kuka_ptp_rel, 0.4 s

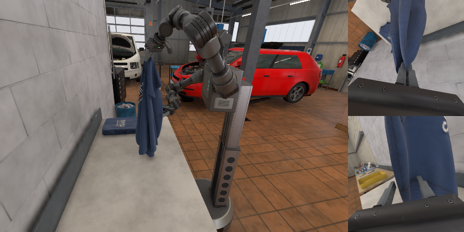R joints 61 18 -111 116 39 -30 -134, 457 123 356, 50 87 -4, 87 -50 0, 57. L joints 143 34 -97 105 -71 21 142, 530 155 718, 54 -31 -78, 50 87 0, 3. Torso joints 932. Base. Camera 368 1154 805, -1 -91 -40, -100 -1 4

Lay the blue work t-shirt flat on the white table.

R: PTP_REL {A1 -0.05, A2 -0.10, A3 0.03, A4 -0.14, A5 -0.06, A6 -0.02, A7 0.05}
R: GRIP(19.2)
L: GRIP(6.0)
